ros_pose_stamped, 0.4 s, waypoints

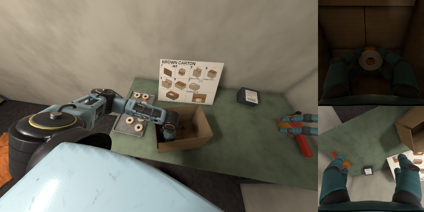R 427 -291 377, 27 7 -96, -2 100 6, 112, tips 18 -66 131, 19 67 131, -19 66 131, -19 -66 131. L 343 101 27, 0 0 -100, -80 -60 0, 25, tips 20 20 130, 19 -22 130, -19 -21 130, -19 19 130. Base. Head 29 54. Camera 117 35 679, 50 29 -82, 49 -87 0
right_pose: {position: {x: 0.4273, y: -0.2915, z: 0.3769}, orientation: {x: -0.006, y: 0.990, z: 0.033, w: 0.136}}
right_gripper: {position: 0.1117}
right_thumb: {thumb_x: 0.0184, thumb_y: -0.0660, thumb_z: 0.1311}
right_index: {index_x: 0.0186, index_y: 0.0667, index_z: 0.1310}
right_middle: {middle_x: -0.0186, middle_y: 0.0662, middle_z: 0.1309}
right_ring: {ring_x: -0.0186, ring_y: -0.0659, ring_z: 0.1310}
left_pose: {position: {x: 0.3426, y: 0.1012, z: 0.0271}, orientation: {x: -0.894, y: 0.448, z: 0.001, w: 0.001}}
left_gripper: {position: 0.0255}
left_thumb: {thumb_x: 0.0195, thumb_y: 0.0199, thumb_z: 0.1300}
left_index: {index_x: 0.0186, index_y: -0.0218, index_z: 0.1304}
left_middle: {middle_x: -0.0186, middle_y: -0.0207, middle_z: 0.1305}
left_ring: {ring_x: -0.0186, ring_y: 0.0194, ring_z: 0.1303}
base: {forward: 0.0000, left: 0.0000, turn_left: 0.000}
head: {pan: 0.514, tilt: 0.951}

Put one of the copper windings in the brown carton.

right_pose: {position: {x: 0.4272, y: -0.2915, z: 0.3770}, orientation: {x: -0.005, y: 0.990, z: 0.033, w: 0.137}}
right_thumb: {thumb_x: 0.0184, thumb_y: -0.0656, thumb_z: 0.1309}
right_index: {index_x: 0.0186, index_y: 0.0664, index_z: 0.1311}
right_middle: {middle_x: -0.0186, middle_y: 0.0661, middle_z: 0.1305}
right_ring: {ring_x: -0.0186, ring_y: -0.0661, ring_z: 0.1306}
left_pose: {position: {x: 0.3430, y: 0.1019, z: 0.0287}, orientation: {x: -0.894, y: 0.448, z: 0.001, w: 0.001}}
left_gripper: {position: 0.0295}
left_thumb: {thumb_x: 0.0196, thumb_y: 0.0233, thumb_z: 0.1302}
left_index: {index_x: 0.0186, index_y: -0.0252, index_z: 0.1304}
left_middle: {middle_x: -0.0186, middle_y: -0.0240, middle_z: 0.1305}
left_ring: {ring_x: -0.0186, ring_y: 0.0229, ring_z: 0.1304}
base: {forward: 0.0001, left: 0.0001, turn_left: 0.000}
